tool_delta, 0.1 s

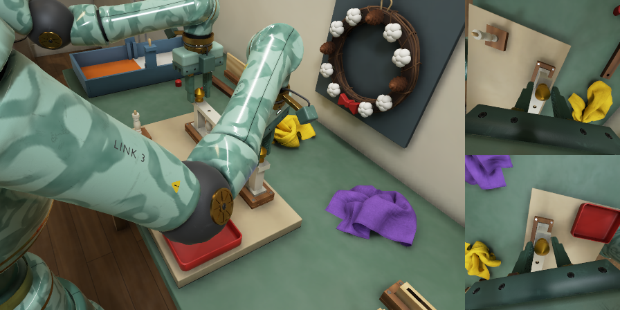R 76 418 517, 0 100 0, -55 0 -84, 36. L -61 418 740, 0 100 0, 78 0 62, 35. Base. Camera 561, 3 63 77, 100 -5 0

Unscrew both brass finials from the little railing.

R500500499500500547500 L500500499500500547500 B500500500
